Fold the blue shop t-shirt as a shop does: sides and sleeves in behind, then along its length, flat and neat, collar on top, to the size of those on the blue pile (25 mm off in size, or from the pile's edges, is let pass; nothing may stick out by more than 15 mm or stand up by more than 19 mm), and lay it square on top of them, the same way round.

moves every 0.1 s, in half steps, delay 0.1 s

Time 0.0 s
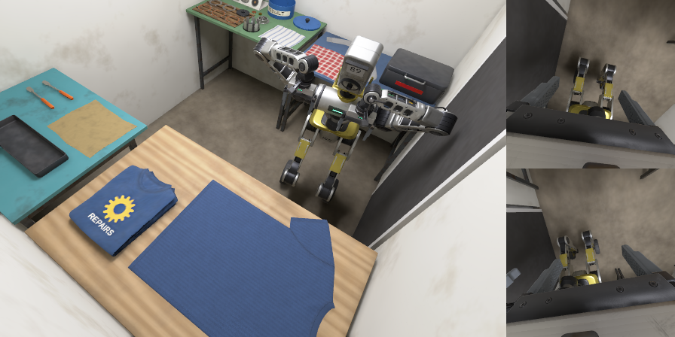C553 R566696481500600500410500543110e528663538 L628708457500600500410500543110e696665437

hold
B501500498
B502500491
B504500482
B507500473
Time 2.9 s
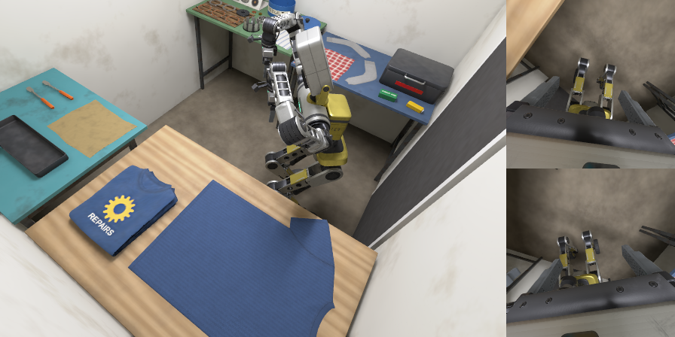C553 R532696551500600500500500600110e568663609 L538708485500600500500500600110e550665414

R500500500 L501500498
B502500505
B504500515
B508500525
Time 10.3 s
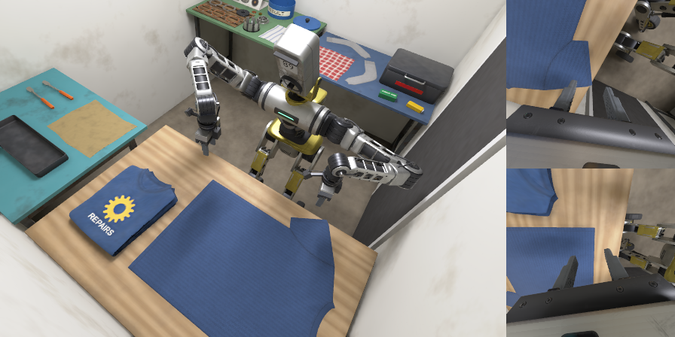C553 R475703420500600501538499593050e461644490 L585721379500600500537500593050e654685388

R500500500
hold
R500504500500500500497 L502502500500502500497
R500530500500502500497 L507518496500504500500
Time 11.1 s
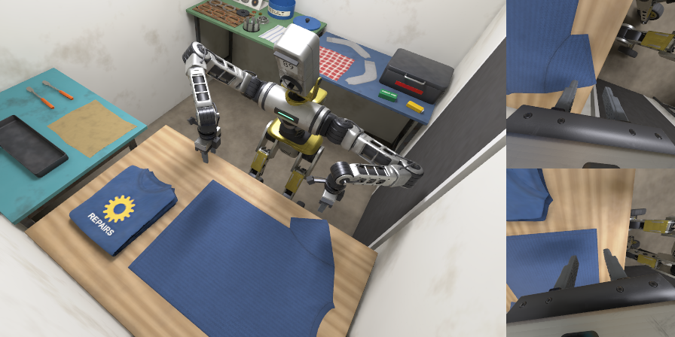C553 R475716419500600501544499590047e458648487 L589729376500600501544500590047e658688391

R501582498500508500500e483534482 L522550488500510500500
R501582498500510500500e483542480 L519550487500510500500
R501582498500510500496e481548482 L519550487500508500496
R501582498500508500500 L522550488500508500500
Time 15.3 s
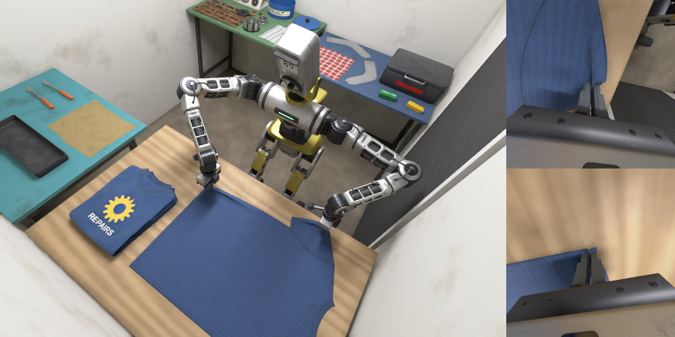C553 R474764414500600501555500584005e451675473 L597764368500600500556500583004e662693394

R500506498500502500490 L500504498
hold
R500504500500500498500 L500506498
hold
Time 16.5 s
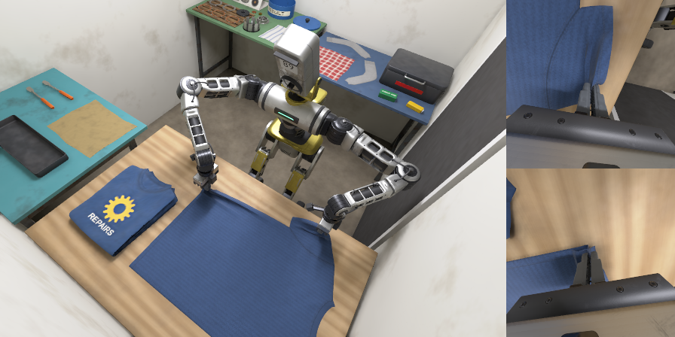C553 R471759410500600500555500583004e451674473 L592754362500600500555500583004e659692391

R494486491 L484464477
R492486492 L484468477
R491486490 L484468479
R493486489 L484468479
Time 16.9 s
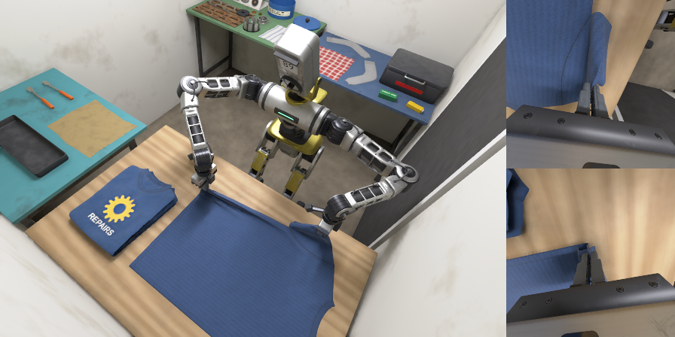C553 R470756408500600500555500583004e452673472 L589745356500600500555500583004e654691387

R493486489 L484470479
R491488490 L484470479
R492490492 L484470477
R494490491 L484470477
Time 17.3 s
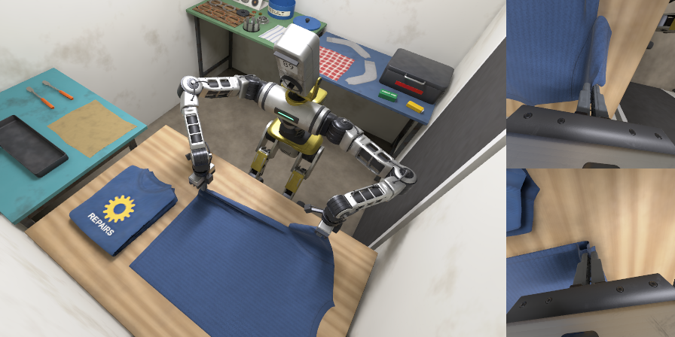C553 R468753406500600500555500583004e452673472 L586739352500600500555500583004e651690385

R493490489 L484472479
R493490487 L484474479e479482489
R493490489 L484474479e479484489
R492492492 L486474479
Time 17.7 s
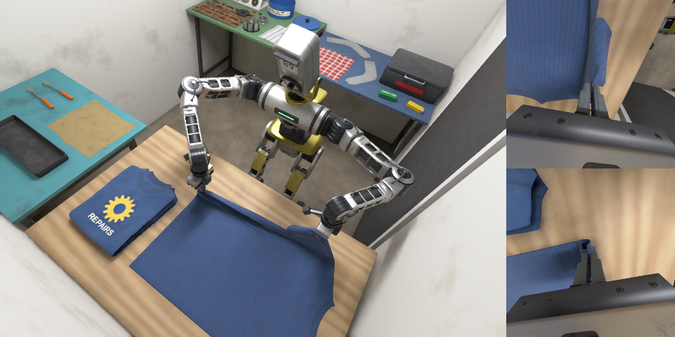C553 R467751403500600500555500583004e453673470 L582732347500600500555500583004e645686381

R494494491 L487478481
R497496495 L490486486
hold
R500500500 L500500500
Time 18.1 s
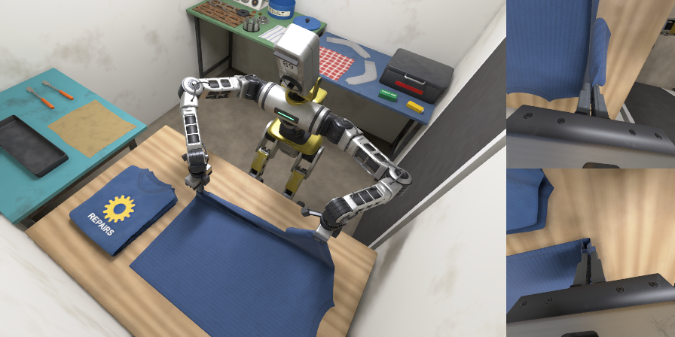C553 R466750402500600500555500583004e453673470 L580729344500600500555500583004e642685379

hold
hold
hold
hold
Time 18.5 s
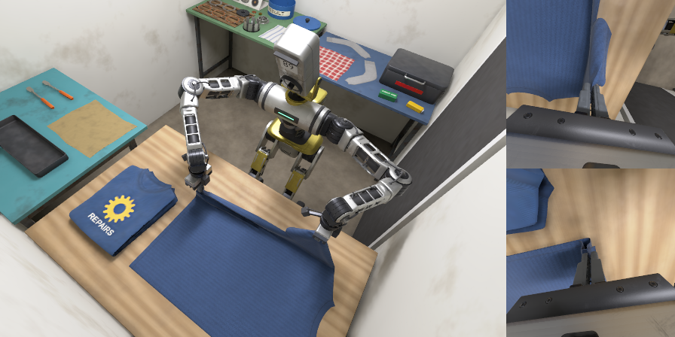C553 R466750402500600500555500583004e453673470 L580729344500600500555500583004e642685380

hold
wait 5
R500500502 B501500500
R503500505 B503500500
R504500507 B504500500
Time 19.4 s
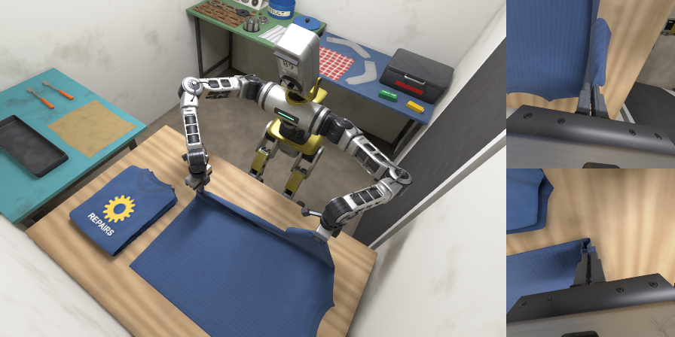C553 R466750402500600500555500583004e453673470 L580729344500600500555500583004e642685379

R506500509 B506500500
R509500512 B507500500
R510500514 B509500500
R511500518 B510500500
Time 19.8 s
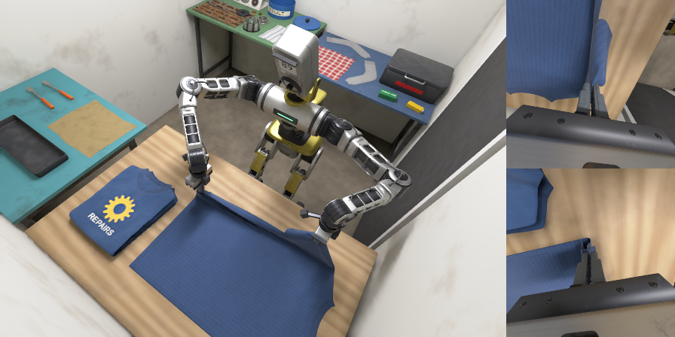C553 R466750402500600500555500583004e451672469 L579729341500600500555500583004e640685377

R513500517 B511500500
R513500519 B512500500
R516500523 B514500500
R516500525e499486513 B515500500
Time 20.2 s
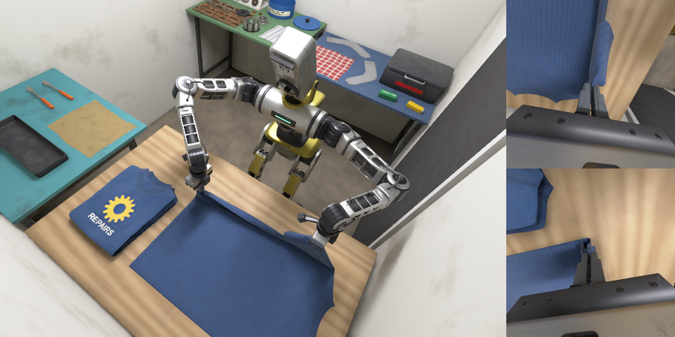C553 R466750402500600500555500583004e448671468 L576729338500600500555500583004e638685373

R516500525 B515500500
R519500526 B515500500
R519500526 B516500500
R519500526 B516500500
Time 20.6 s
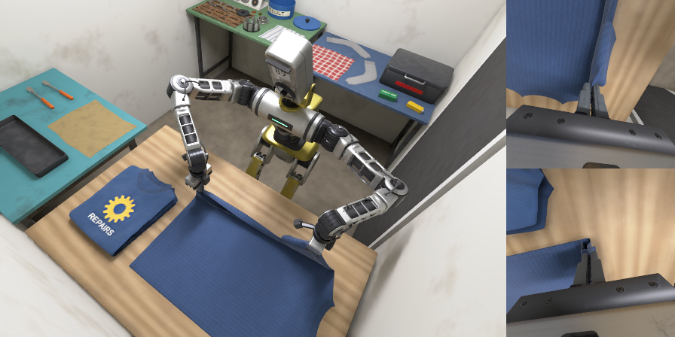C553 R466750402500600500555500583004e443668466 L573729332500600500555500583004e634685368

R519500526 B516500500
R519500526 B516500500
R519500526 B517500500
R519500526 B517500500
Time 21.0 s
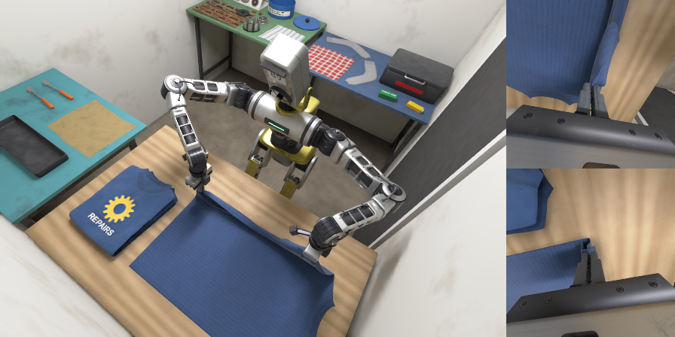C553 R466750402500600500555500583004e437667462 L568729326500600500555500583004e629685361

R519500526 B516500500
R518500524 B514500500
R516500523 B514500500
R516500523 B513500500
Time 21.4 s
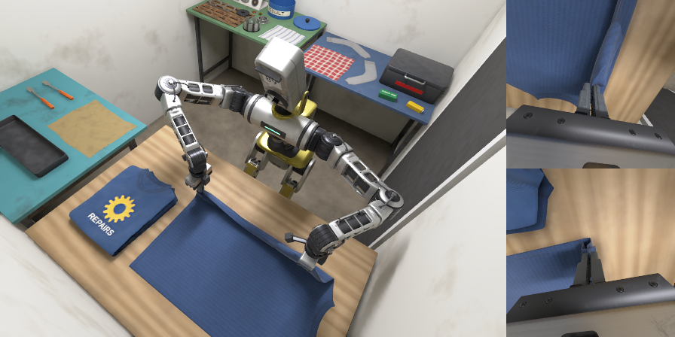C553 R466750402500600500555500583004e433666460 L565729320500600500555500583004e626685356

R513500519 B512500500
R513500517 B511500500
R512500516 B510500500
R510500514 B509500500
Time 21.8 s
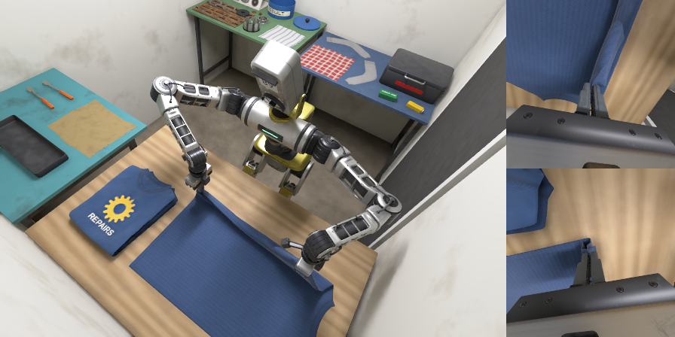C553 R466750402500600500555500583004e430666458 L562729316500600500555500583004e623685352

R509500512e503488503 B508500500
R506500509e502490501 B506500500
R506500507e500496502 B504500500
R503500505e499502502 B502500500
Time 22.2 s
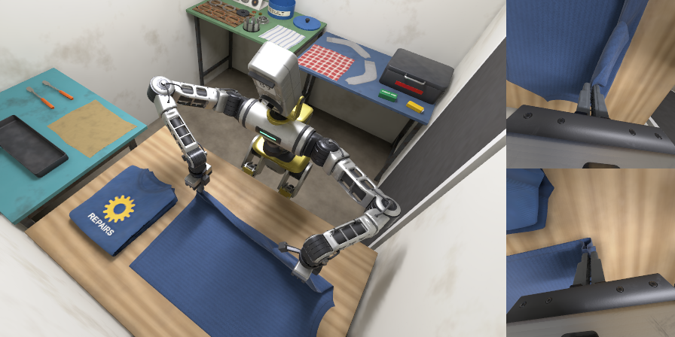C553 R466750402500600500555500583004e428664456 L560729313500600500555500583004e621685349

hold
hold
hold
hold
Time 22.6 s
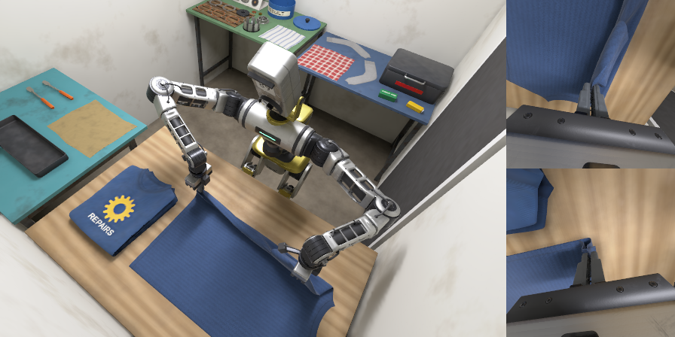C553 R466750402500600500555500583004e428665456 L559729313500600500555500583004e621685349

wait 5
R497502495507500496500 L494512491503500497500
R491506488512500491500 L487526483507500494500
R490508484514500488500 L484532479507500494500
R490508486514500490500 L485530481507500496500
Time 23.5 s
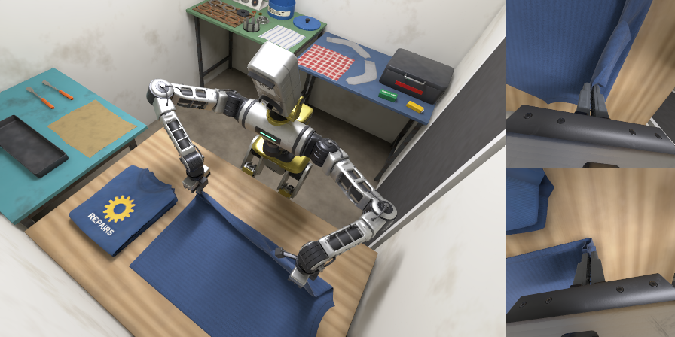C553 R465751400504600506555492583004e428666454 L558733310502600504555496583004e618686347

R491508488516500490500 L485528481507500496500
R491508488516500490500 L484530479507500494500
R490508486514500490500 L484530479507500494500
R490506486514500490500 L487528481507502494500
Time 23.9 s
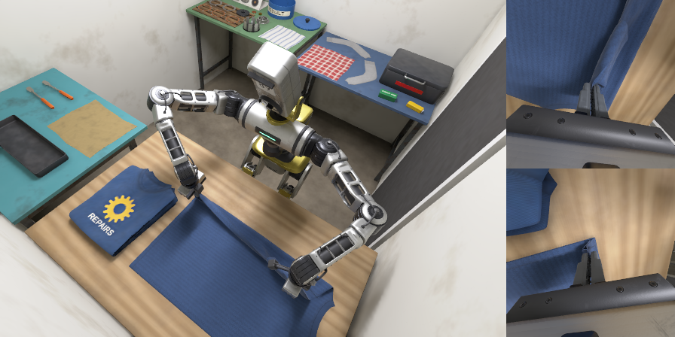C553 R463752398512598518554479581004e428670449 L555739306506599509555489583004e611687344

R490506486516500488500 L487528481507502494500
R491508488516500488500 L485528481507500494500
R493510489514500490500 L488528484
R496510491511500493500 L491526488503500497500
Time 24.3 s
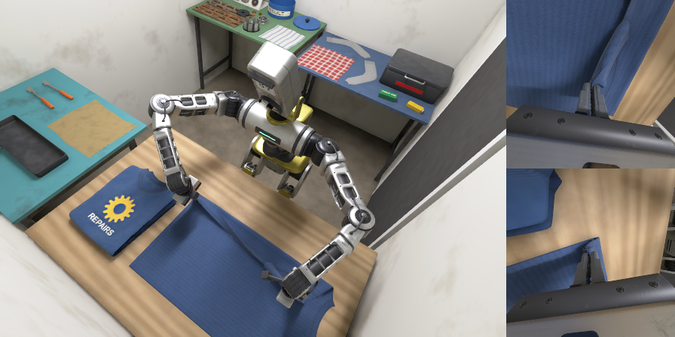C553 R461754395519594529552465578004e430674443 L552746302510598515555482582004e601690341

R496510493511500493500 L493526489503500497500
R494510493512500491500 L491524488503500497500
R494510491510500491500 L491524488503500497500
R494510491511500493500 L491526490503500497500
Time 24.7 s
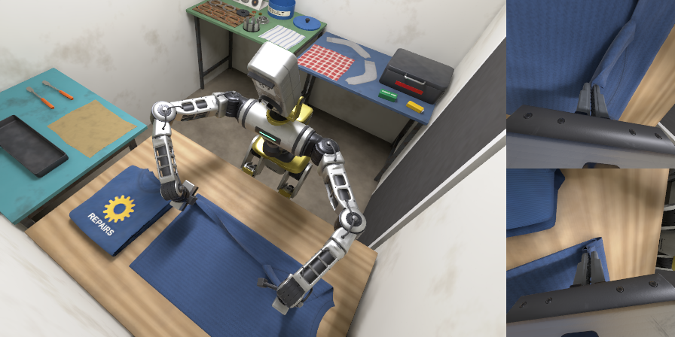C553 R460756393525590537549455575004e431679438 L550751299512598518554479581004e595692340

R494510493513500493500 L493526489503500497500
R496510493513500493500 L493526489
R494510493511500493500 L491524490501500498500
R494510493511500493500 L491522490503500497500
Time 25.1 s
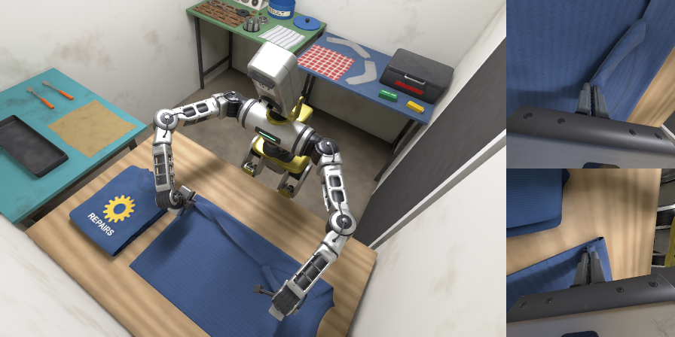C553 R459758391529585545547447570004e434683433 L548757297513597520554476581004e589695340

R497506495507500494500 L494514493
hold
hold
hold
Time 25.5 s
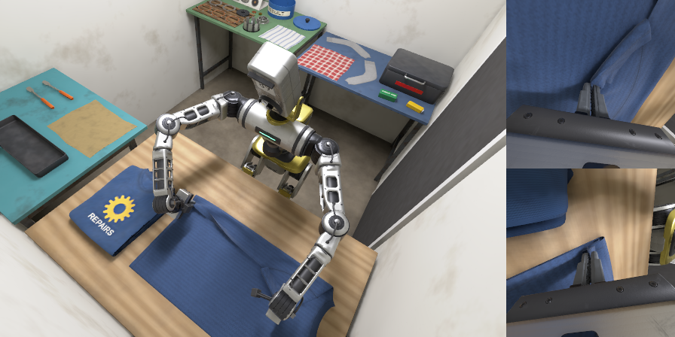C553 R458759390532582548545442568004e436686430 L547759296514597522554474580004e584697340

hold
hold
R497500497 L499502494
R494502491498500500510 L496502491500500500506
R493500489495500503506 L491502490499500502500
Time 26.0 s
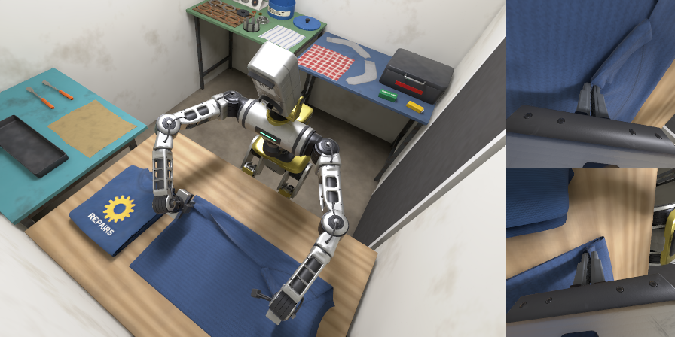C553 R458759390532582548545443568004e436686430 L547759295514597522553474580004e583697340

R491496490489500507513 L491500490495500503513
R491492490488502509500e496476509 L491498490493500504500
R493492489488502509515 L491498490493500504510
R493494489488500509500 L491498490493500506500
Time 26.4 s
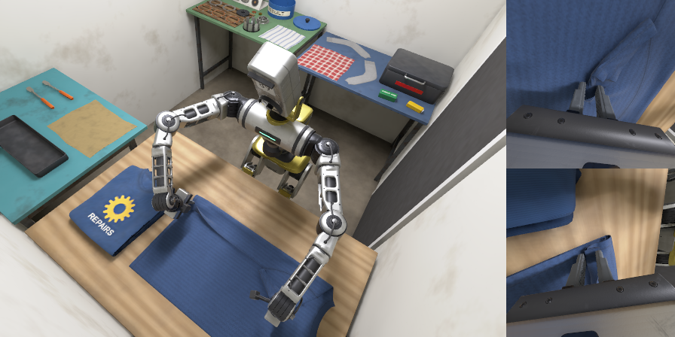C553 R456758387528587541549450572030e435684431 L545759293512598518554478581029e582697340

R491494490486500510500 L491498490493500506500e506490499
R488494484486500510500 L489498488493500506500
R487496481486500510500 L484498485491500506500
R486498477486500510500 L482498484491500506500
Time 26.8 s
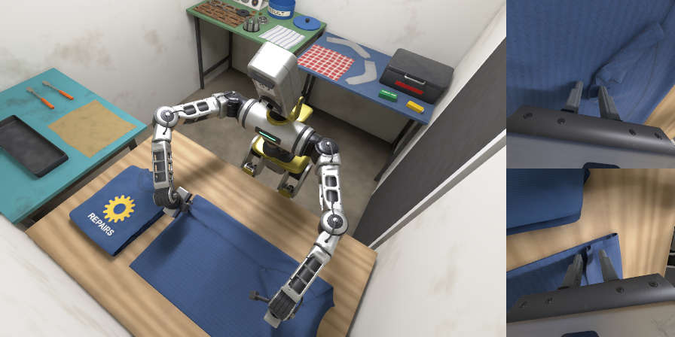C553 R454757384521593531552463577030e434680434 L543759289508599512555486583030e582696340

R484498477486500510500 L482498484491500506500
R484498479486500510500 L484498484489500507500
R484498479486500510500 L484498484489500507500
R484498477486500512500 L484496484489500507500
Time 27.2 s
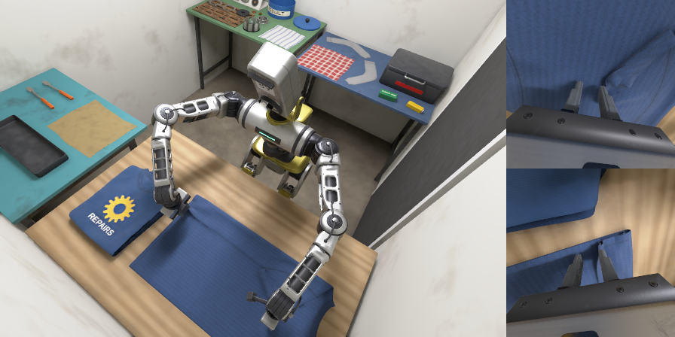C553 R451757379515597521554474580030e434678434 L539758286504600505555494583030e582696340

R484498479488500509500 L484498485491500506500
R491498488493500506500 L492500492
R497500497497500503500 L497500497
hold
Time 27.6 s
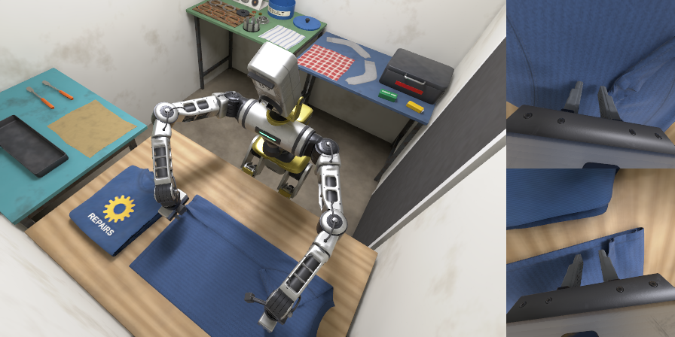C553 R448756376509599514555483582030e434677435 L537758284500600500555500583030e581696340

hold
R505492505494486501497 L503490512498486500505
R511482510489472505500 L507482521498472500510
R513476511485466506500 L510476524500466500500
